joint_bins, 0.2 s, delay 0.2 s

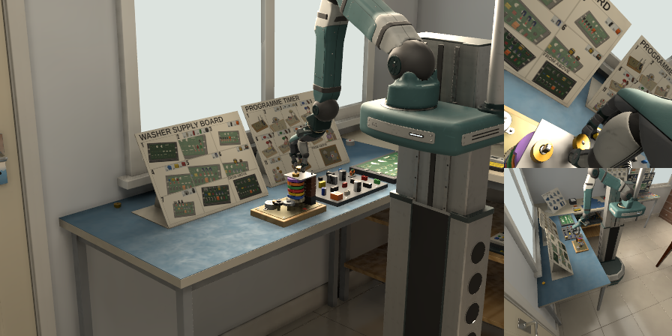R joints 99 55 122 -34 0, 1 -467 916, 0 0 -100, -15 -99 0, 14, tips 16 26 124, 15 65 125, 6 44 69. Torso joints 827. Base. Camera 1511 1176 1625, -60 -74 -31, -78 63 -1

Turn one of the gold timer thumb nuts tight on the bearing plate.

128 128 128 128 128 9 125 132 128 130 124 128 128 128 128 128 128 128 128
